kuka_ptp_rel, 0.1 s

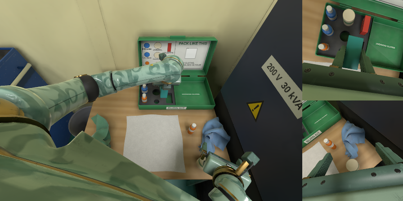R joints -15 13 -38 135 -5 -88 64, 336 -121 158, 74 -1 -67, -1 -100 0, 110. L joints 48 27 -57 95 62 -116 117, 534 197 162, 40 23 -89, 49 -87 -1, 34. Torso joints 415. Base. Head 29 54. Camera 106 35 662, 51 28 -81, 48 -88 0

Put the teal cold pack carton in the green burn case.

L: PTP_REL {A1 0.28, A2 -1.62, A3 -0.68, A4 -3.06, A5 -1.81, A6 2.36, A7 -1.23}
L: GRIP(29.0)
